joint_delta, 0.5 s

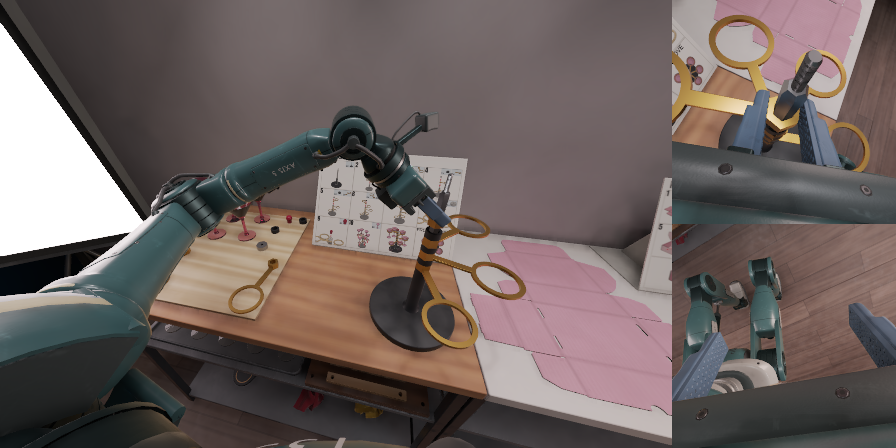R joints 145 72 -97 138 -43 106 -107, 215 -250 306, 0 0 -100, 0 -100 0, 110. L joints 82 38 -62 108 -93 65 5, 493 19 284, 34 -67 -66, -89 -45 0, 27. Torso joints 327. Base. Head 25 34. Camera 109 38 493, 75 35 -56, 43 -90 0

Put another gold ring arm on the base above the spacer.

R498501499503498498500500 L481508489511484483498473 T502 B500500500
